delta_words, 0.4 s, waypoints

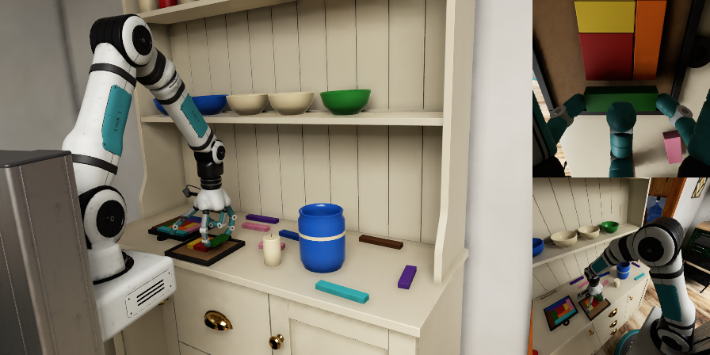R -181 443 1187, -4 100 3, 100 4 3, 108, tips 0 -119 127, 111 -37 130, 27 36 147, 13 -17 93, -43 -14 147. Base. Camera 489, -1 23 97, 100 6 0

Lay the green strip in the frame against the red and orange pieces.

R down 14 cw 1 close 15t500500501i500499500m494495498r500500500l505503499 B500500500
